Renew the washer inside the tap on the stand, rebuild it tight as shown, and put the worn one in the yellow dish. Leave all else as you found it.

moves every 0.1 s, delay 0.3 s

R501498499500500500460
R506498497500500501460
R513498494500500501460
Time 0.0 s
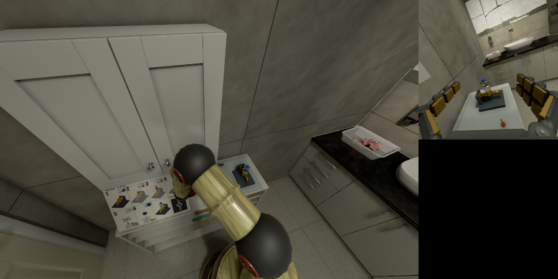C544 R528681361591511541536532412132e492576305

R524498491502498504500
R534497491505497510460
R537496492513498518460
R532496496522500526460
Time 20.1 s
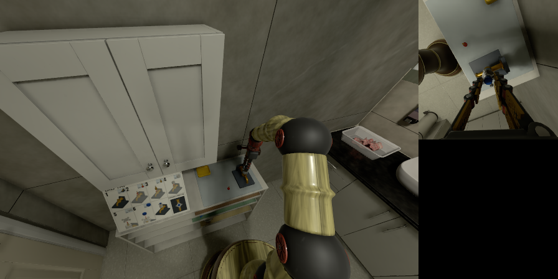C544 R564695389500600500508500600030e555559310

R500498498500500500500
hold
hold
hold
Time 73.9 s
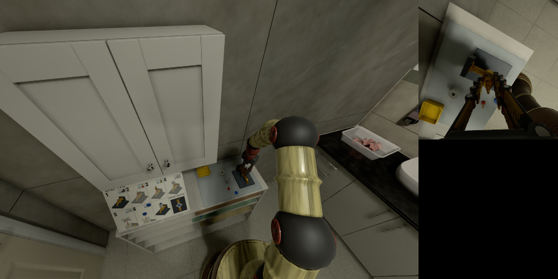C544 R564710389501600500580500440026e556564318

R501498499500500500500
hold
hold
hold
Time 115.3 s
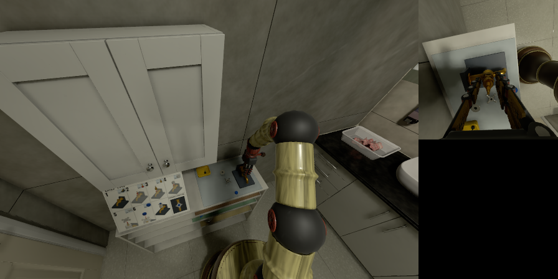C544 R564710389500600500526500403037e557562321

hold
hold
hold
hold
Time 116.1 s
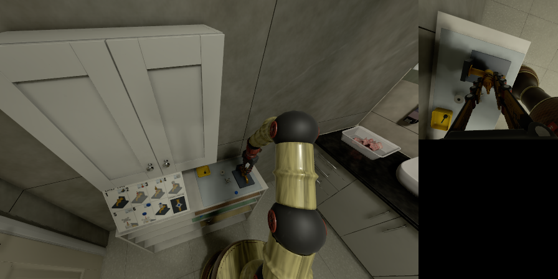C544 R564710389500600500560500420026e556562321

R500498500500554500500
R500498499500554500500
R500498499500554500500
R500498499499554500500
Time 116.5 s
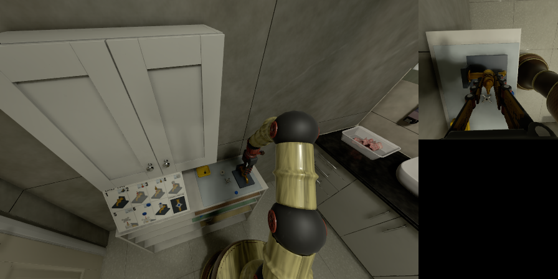C544 R564710389500600500531500405026e556562321

R500498499499554500500
R500498499499554500500
R500498499499554500500
R500498499499554501500
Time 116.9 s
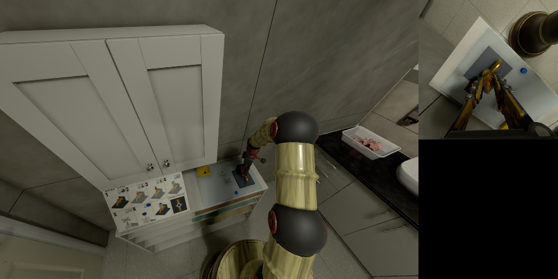C544 R564710389500600501445500417026e556562321

R500498499499554501500
R500498499499554501500
R500498499499554501500
R500498499499554501500
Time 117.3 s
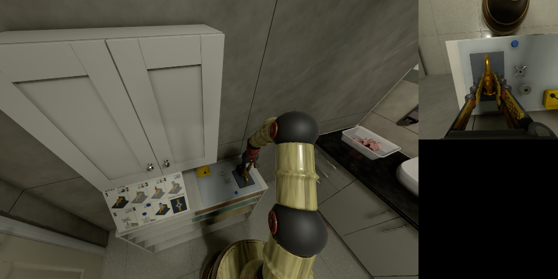C544 R564710389500600501404500473026e556562321

R499498499499554500500
R499498499499554500500
R499498499500554500500
R499498499499554500500
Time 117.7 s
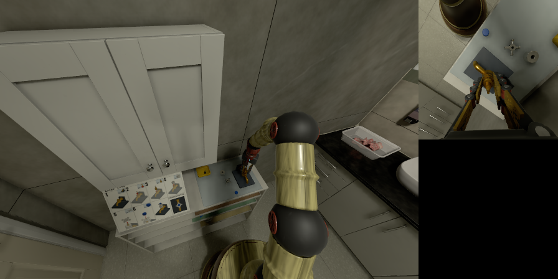C544 R564710389500600500419500559026e556562321

R499498499499554500500
R499498499499554500500
R499498499499553500500
R499498499499553500500
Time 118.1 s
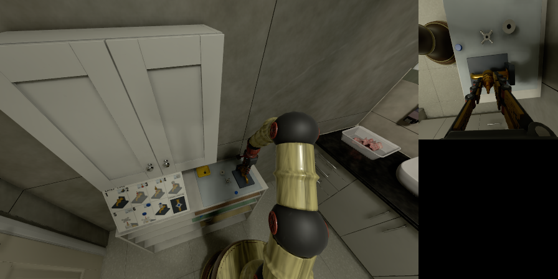C544 R564711389500600500487500599026e556562321

R499498500499554500500
R499498500499554500500
R499498500499554501500
R499498500499550501511
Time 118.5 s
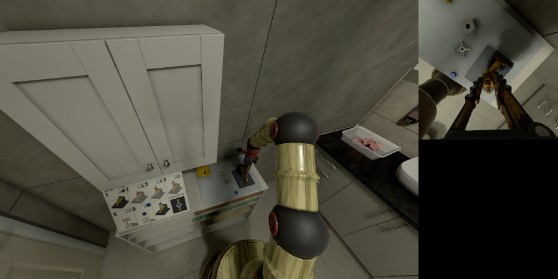C544 R564711389500600501554499584026e556562320

R499498500499532501500
hold
hold
R500499498500500500500
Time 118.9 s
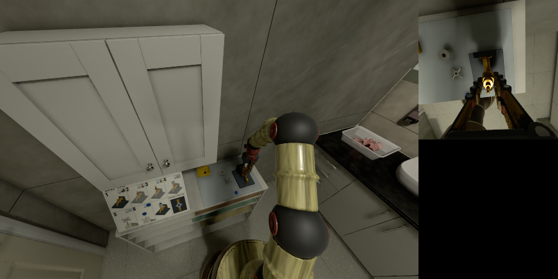C544 R564711389500600500598500522026e556562321

hold
hold
hold
hold
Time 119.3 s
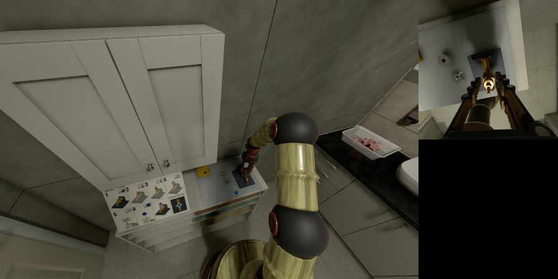C544 R564711389500600500599500511037e556562320

R501499499500477500500
R501499499501455500500
R500498499501447500500
R500498499500446500500
R500498499500446500500
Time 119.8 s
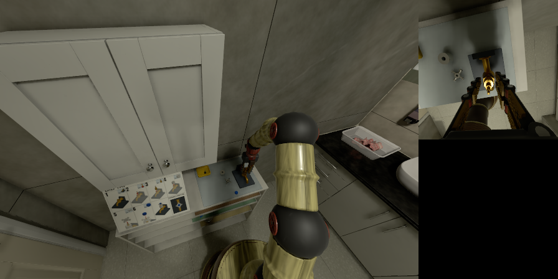C544 R564711389500600500597500524037e556562321

R500499499501446501500
R500498499501446501500
R501498499500446500500
R501498499500447500500
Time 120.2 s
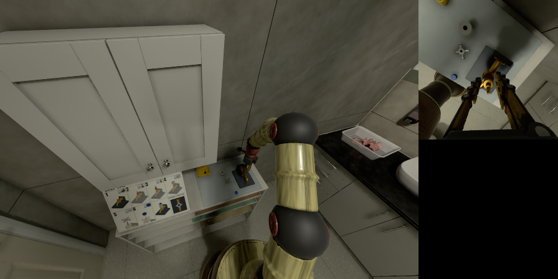C544 R564711389500600500550500586037e556562321

R500498499501447500500
R500498500501446500500
R500498499501446500500
R501499499500446500500
